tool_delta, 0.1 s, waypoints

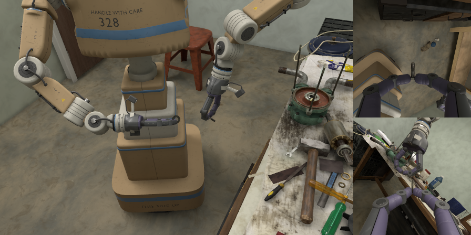R -64 616 642, 100 7 2, 6 -63 -77, 0, tips 0 -7 146, 0 7 146. L 50 643 677, -29 91 -28, -47 -39 -79, 6, tips 0 12 130, 0 -10 131. Camera 738, -6 68 73, 100 8 0

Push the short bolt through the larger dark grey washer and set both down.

R490499484499514519500t500507497i500490495 L443527508487500570494t500498499i500504498
